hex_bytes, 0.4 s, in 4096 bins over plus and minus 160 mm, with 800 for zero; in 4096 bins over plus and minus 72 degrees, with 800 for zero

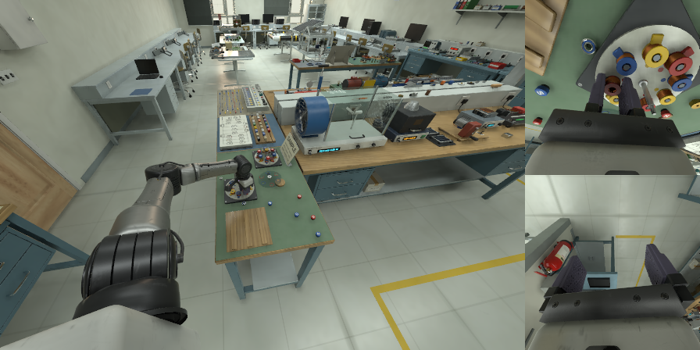R 373 273 -489, 0 100 0, -36 0 93, 94. L -94 708 607, 1 100 -2, -63 2 78, 24. Base. Head 69 45. Camera 751, 0 70 71, 100 0 0

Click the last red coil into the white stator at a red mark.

80080080080080080000080980A8BD7FF7F9807FFF800800800800800
